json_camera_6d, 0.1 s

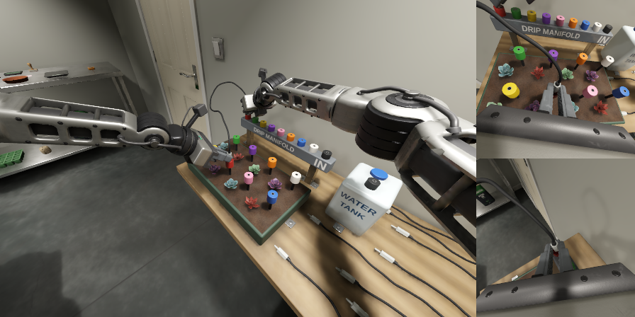R 45 -190 656, -26 3 96, 94 -22 26, 12. L -35 -7 484, 67 24 71, 50 56 -66, 11. Base. Head 0 40. Camera 438, 0 -77 -64
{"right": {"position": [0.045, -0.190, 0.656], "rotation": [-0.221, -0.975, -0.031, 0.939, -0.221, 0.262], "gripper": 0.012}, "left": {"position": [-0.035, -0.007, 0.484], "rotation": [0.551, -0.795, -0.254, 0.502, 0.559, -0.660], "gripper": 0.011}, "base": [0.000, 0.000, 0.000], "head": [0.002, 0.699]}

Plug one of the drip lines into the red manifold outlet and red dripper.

{"right": {"position": [0.045, -0.192, 0.655], "rotation": [-0.221, -0.975, -0.031, 0.939, -0.221, 0.262], "gripper": 0.000}, "left": {"position": [-0.035, -0.008, 0.482], "rotation": [0.551, -0.797, -0.248, 0.502, 0.553, -0.665], "gripper": 0.000}, "base": [0.000, 0.000, 0.000], "head": [0.003, 0.700]}
